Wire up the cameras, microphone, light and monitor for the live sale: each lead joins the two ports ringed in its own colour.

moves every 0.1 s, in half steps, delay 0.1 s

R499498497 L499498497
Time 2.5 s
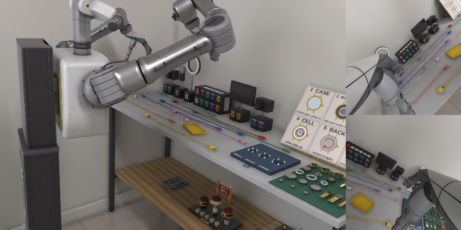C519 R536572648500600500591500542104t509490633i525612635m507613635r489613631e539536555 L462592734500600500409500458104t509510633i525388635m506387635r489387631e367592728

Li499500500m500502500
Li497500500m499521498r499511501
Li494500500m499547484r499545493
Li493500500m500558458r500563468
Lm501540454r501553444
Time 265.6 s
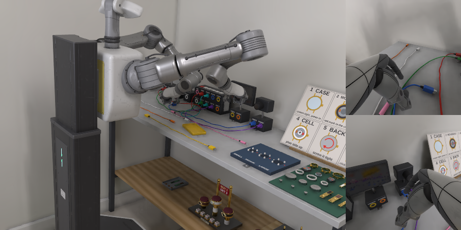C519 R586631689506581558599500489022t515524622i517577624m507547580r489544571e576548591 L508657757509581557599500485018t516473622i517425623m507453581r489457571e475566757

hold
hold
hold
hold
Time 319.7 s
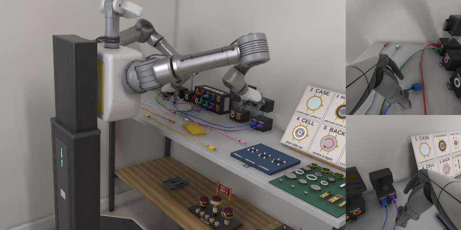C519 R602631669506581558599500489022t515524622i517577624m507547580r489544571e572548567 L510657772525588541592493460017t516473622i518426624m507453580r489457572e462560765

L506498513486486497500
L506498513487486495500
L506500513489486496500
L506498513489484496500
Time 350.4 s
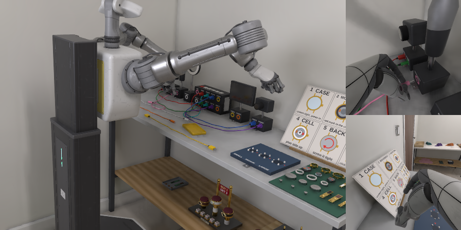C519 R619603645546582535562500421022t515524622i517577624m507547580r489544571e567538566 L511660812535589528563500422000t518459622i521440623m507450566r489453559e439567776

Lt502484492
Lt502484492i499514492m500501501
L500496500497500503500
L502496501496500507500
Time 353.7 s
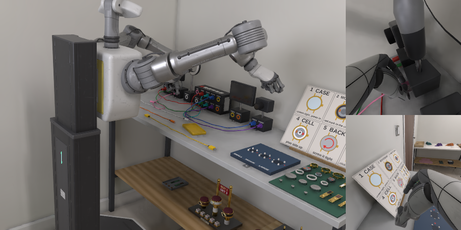C519 R619603645546581536562500421022t515524622i517577624m507547580r489544571e567538566 L516660817523595519562501422000t518458622i519440623m507451568r489453560e446570774

Lt505467479
Lt505467479
Lt503474486i506525483
L502498505t501491496i502509495
L501500503500500500500t500501500i500499500
hold
L502502501i500499500
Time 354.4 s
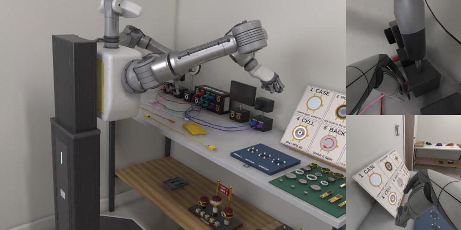C519 R619603645546582535562500421022t515524622i517577624m507547580r489544571e568538566 L516660817523595520562501422000t518460622i519439623m507451568r489453560e447570774

Lt500501500i500499500
Lt500503500i500497500
L492500493503500497500t499506500i499494500m500501504r500501503
L489500490504500493500i499494501m500501506r500503507
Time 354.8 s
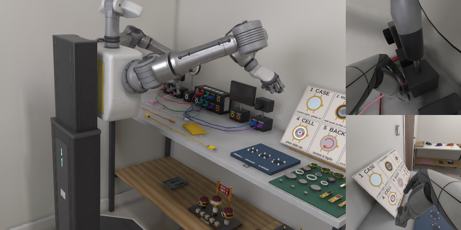C519 R619603645546582535562500421022t515524622i517577624m507547580r489544571e567538566 L516660817523595520562501422002t518462622i519437623m507451568r489453560e446569774

L489498490505500491500i499498501m500500506r500503507
L488496492505500491500t500501500m500500507r500502506
L490498492507500492500t500499500i500501500m499500506r500501504
L490500492507500492500t500499500m499501504
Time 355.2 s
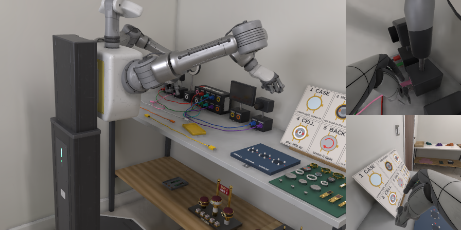C519 R619603645546582535562500421022t515524622i517577624m507547580r489544571e567538566 L514660815529593524562500422007t517466622i518433624m507452576r489457569e443568775

L492500493507500492500m500500502r500500502
L490498492507500492500m500500502
L490498492505500491500e496496501
L490500492505500491500m500500501e498494499
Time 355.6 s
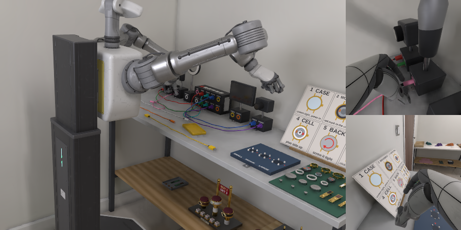C519 R619603645546582535562500421022t515524622i517577624m507547580r489544571e567538566 L513660814534590528562501422006t517465622i518433624m507453580r489457571e440567776

L492500493507500492500e500500500
L492500493507500492500
L490500492505500491500
L492500493504500493500
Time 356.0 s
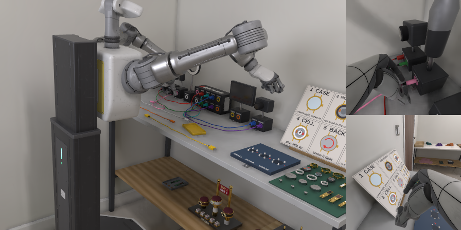C519 R619603645546582535562500421022t515524622i517577624m507547580r489544571e567538566 L512660813540586532562500422006t517465622i518433624m507453580r489457571e439566776

L494500494504500495500
L497498497
hold
hold
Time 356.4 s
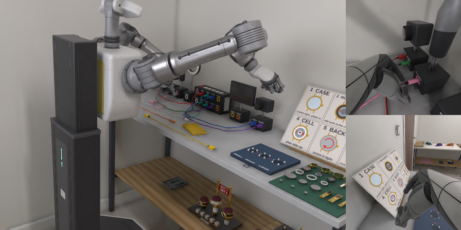C519 R619603645546582535562500421022t515524622i517577624m507547580r489544571e567538566 L511660812543584534562500422006t517465622i518433624m507453580r489457571e438566776

Rt500502500i500498500 Lt500502500i500499500
Rt501505500i501495500 Lt499505500i499495500
Rt501505500 Lt499507500i499494500
R496498499t501505500i501495500 L497496497
R486502504500508500500t500504499i500496499 L488480492
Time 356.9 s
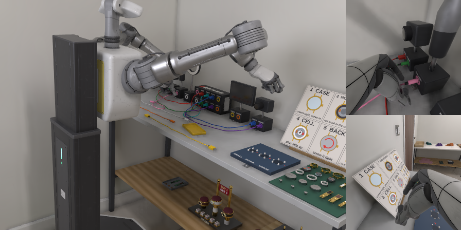C519 R619603645546582535562500421014t516529622i518572624m507547580r489544571e567538566 L511660812543584534562500422015t516471622i517427624m507453580r489457571e438566776

R474508508500518500500t501514496i502485494m500500498r500500498 L479460482
R464512513500528500500t500501500i500499500m499500500r500500501 L471444473500498500500
R457514515500534500500r500500501 L470438464500496500500
R454518516500536500500i499507503 L471432450500490500500
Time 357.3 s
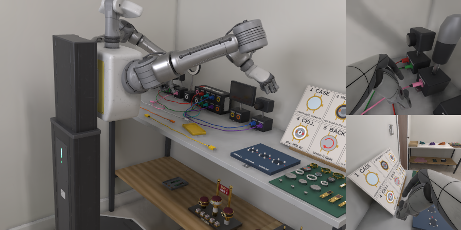C519 R614605647551581529549500413004t517535621i519565622m507547579r489544571e570538577 L506652808542584534563500422016t516472622i517427624m507453580r489457571e432559776

R454520516500538500500m500500501e512502584 L472426433500486500500
R454518516500538500500e504494588 L474424421500482500500
R454516516500536500500e498492588 L473428417500480500500
R455518514500536500500e493492582 L471438410502478501500
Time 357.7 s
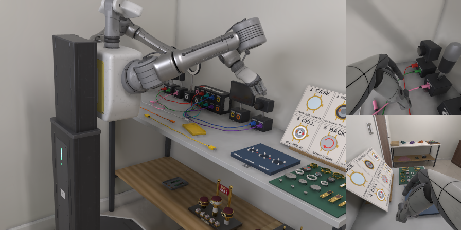C519 R604610650557581512521500402011t517531622i518570624m506547580r489544572e571537593 L500635792539583539572499430016t516472622i517427624m507453580r489457571e429550774

R457518515499538502500e492494580 L471446406502476501500
R457518515499538502500e489496576 L470454401500476500500e540472482
R457518515500536500500e488498574 L469462399500476500500e552456471
R457518515500536500500e486500567 L468466396500476500500e564440456
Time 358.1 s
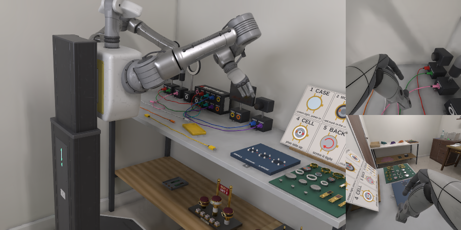C519 R596614653558581498497500400011t517531622i518570624m506547580r489544572e569535609 L494626775533583545581499441016t516473622i517427624m507453580r489457571e436543770

R457516515502536501500e487502563 L466464395499474502500e568428443
R457516515501536503500e492514554 L466464395499474502500e569428435
R457516515499536502500e497524547 L468464396501474503500e562446443
R458520513500536500500e495522547 L468466396501474503500e555456443
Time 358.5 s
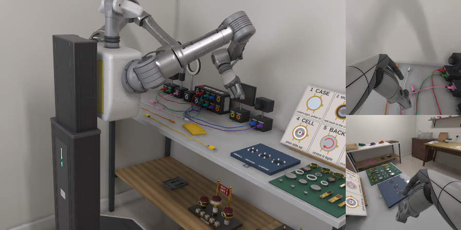C519 R586618656555581481468500405011t517531622i518570624m506547580r489544572e567537620 L485618751524582552591500458016t516473622i517427624m507453580r489457571e449529758

R457520515502536501500e491514545 L467466398500474500500e550456439
R457518515502536501500e493516540 L465466397500476500500e545462443
R457516515502536501500 L465464397500476500500e540472450
R458518513500536500500 L468462401499476502500e534478455
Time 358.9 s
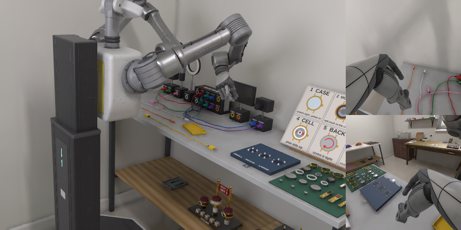C519 R578621659550581469446500416011t517531622i518570624m506547580r489544572e565540628 L479612733516581556596500472016t516473622i517427624m507453580r489457571e458520746

R459518514500538500500 L473460406499476502500e528476455
R459518514501538503500 L476466422500480500500
R459518516502536501500 L481474443498486499500
R457518515502536501500 L489486469497492501500
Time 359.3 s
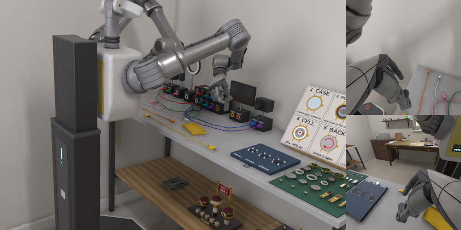C519 R569625661539581456425500433011t517531622i518570624m506547580r489544572e566546631 L473604716508581558599500487016t516473622i517427624m507453580r489457571e462515737

R457518515500536500500
R459516514502536501500 L498500499500498500500
R462516512502534501500
R468512508502528501500 L497498497
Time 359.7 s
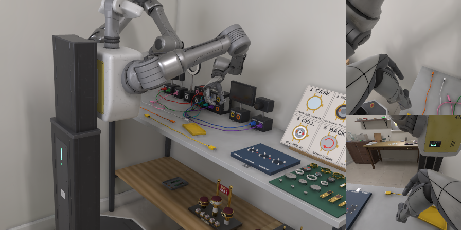C519 R560629665527581448411500455011t517531622i518570624m506547580r489544572e568550632 L472603714506581558599500489016t516473622i517427624m507453580r489457571e463515736

R475510506502520501500
R486504504502512501500
R496500501500504500500
hold
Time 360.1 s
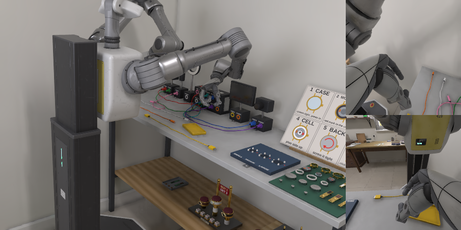C519 R555631666520581445406501467011t517531622i518570624m506547580r489544572e568552632 L472603714506581558599500489016t516473622i517427624m507453580r489457571e463515736

hold
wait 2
R497498497 L499500497
hold
hold
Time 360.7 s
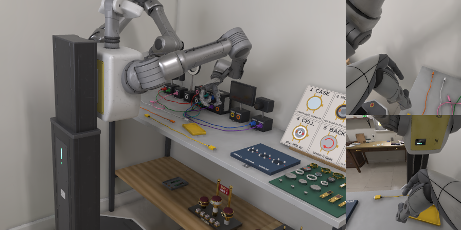C519 R555631666520581445406500467011t517531622i518570624m506547580r489544572e569552631 L472603713506581558599500489016t516473622i517427624m507453580r489457571e463515736

hold
B500502505
B501509517
B503519535
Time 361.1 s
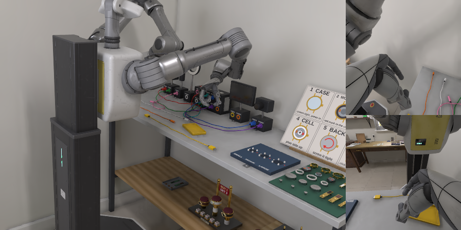C519 R554631668521582446406500465011t517531622i518570624m506547580r489544572e568552635 L470603714504581559600501491016t516473622i517427624m507453580r489457571e460515738

B504528551
B504533561
L492500504 B504535564
B504533561
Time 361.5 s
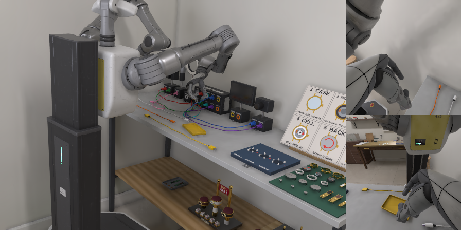C519 R537631701530581449414500450011t517531622i518570624m506547580r489544572e557552669 L447604732495581558600500508016t516473622i517427624m507453580r489457571e433515752

B504527552
B503519537
B501509518
hold
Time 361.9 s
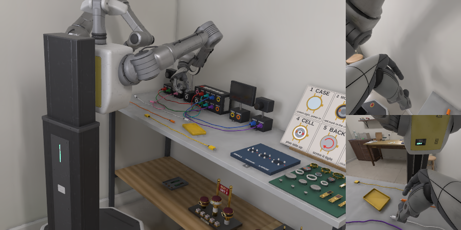C519 R523631720536581453420501440011t517531622i518570624m506547580r489544572e547552690 L430604741489581557598500519016t516473622i517427624m507453580r489457571e415515759

hold
hold
hold
R495498502500500500500
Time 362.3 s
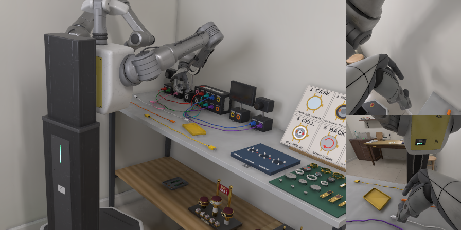C519 R525631718535581453420500440011t517531622i518570624m506547580r489544572e547552690 L431603739488581557598500519016t516473622i517427624m507453580r489457571e415515759

hold
hold
hold
R499518497
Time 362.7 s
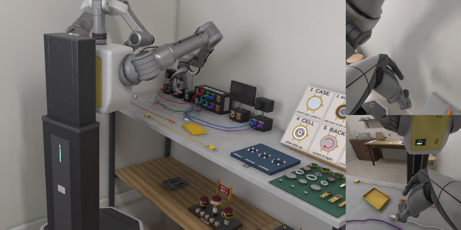C519 R524631718535581453420500440011t517531622i518570624m506547580r489544572e547552690 L431603740489581557598500519016t516473622i517427624m507453580r489457571e415515759

R499542497
R501562498
R501572498
R501576496
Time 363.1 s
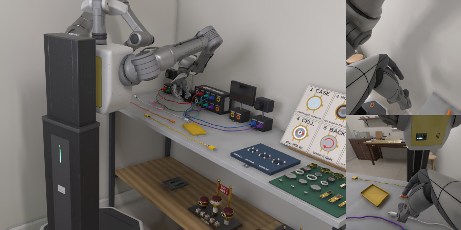C519 R525643718535581453420500441011t517531622i518570624m506547580r489544572e547560692 L431603740489581557598500519016t516473622i517427624m507453580r489457571e415515759

R501572496
R499558496502500501500
R499542496
R499520497
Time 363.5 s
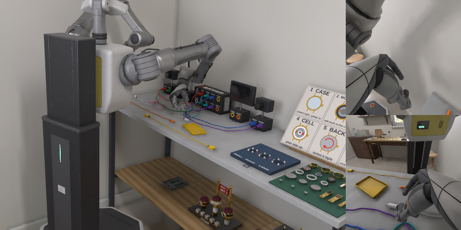C519 R525656718534581453419500441011t517531622i518570624m506547580r489544572e548568694 L431603740489581557598500519016t516473622i517427624m507453580r489457571e415515759

hold
R498498499
hold
R499500496t500501500i500499500
R510510484500496500500t500502500i500497499m500500499r500500499
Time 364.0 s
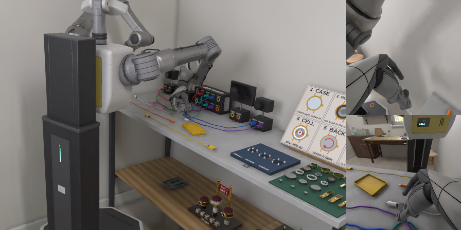C519 R525657718535582454420500441011t517531622i518570624m506547580r489544572e548569694 L431603740489581557598500519016t516473622i517427624m507453580r489457571e415515759

R519520470500492500500t501509498i501491497m500500497r500500497
R522528467500492500500t500501500i500498500m501500500r500499500
R518530472500492500500i500502501m500500501r500500501
R510532482
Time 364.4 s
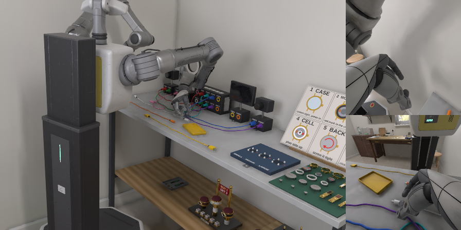C519 R529663712537582455423500436006t517535622i519566623m507547579r489543571e550571692 L431603740489581557598500519016t516473622i517427624m507453580r489457571e415515759

R503528492e495520509
R499518497
R498504499500500500500
Rt500499501i499501500
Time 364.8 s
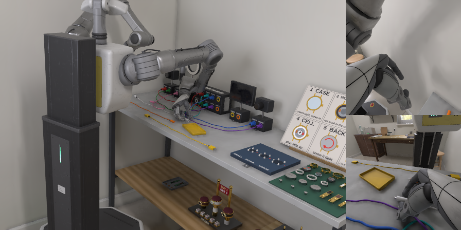C519 R530666711537581456423500436008t517533621i519568623m507547580r489544571e550573693 L431603740489581557598500519016t516473622i517427624m507453580r489457571e415515759

hold
Rt500500501i499499501
Rt500504501i500496501
hold
Rt501505500i501495500
Rt501505500i501495500
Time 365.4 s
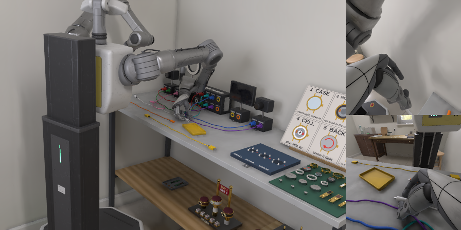C519 R530666711537581456423500436003t517536622i518565624m507547580r489544571e550573693 L431603740489581557598500519016t516473622i517427624m507453580r489457571e415515759

Rt501505500i501495500
Rt500501500i500499500
Rt500505499i500495498m500500499r500500499
Rt501509497i501491496m500500497r500500497
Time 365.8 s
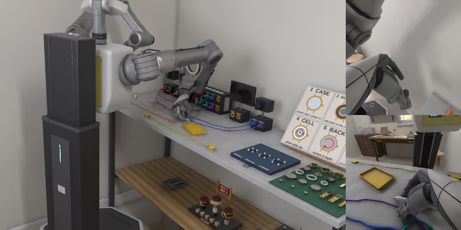C519 R530666711537581456423500436000t518538622i519562624m507547580r489544571e550573693 L431603740489581557598500519016t516473622i517427624m507453580r489457571e415515759

Rt501512496i502488494m500500496
Rt501511496r500500497
R499496497t501511496i502490495m500500497r500500497
R499488497t501511496m500500497r500500497
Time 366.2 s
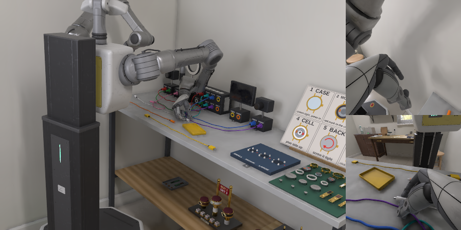C519 R530666711537581456423500436000t518539622i519561623m507547576r489544568e550573693 L431603740489581557598500519016t516473622i517427624m507453580r489457571e415515759

R499480497t501509497i501492496m500500497r500500497
R499476497t500506499i500495498m500500497r500501497
R498470499t500505499i500496498m500500497r500501497
R498470499m500501497
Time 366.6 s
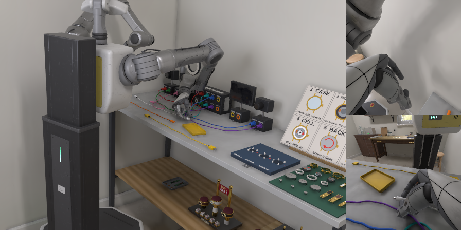C519 R530663711537581456423500436000t518539622i519561624m507547572r489544564e550570692 L431603740489581557598500519016t516473622i517427624m507453580r489457571e415515759

R498480499r500501498
R499492497
hold
hold
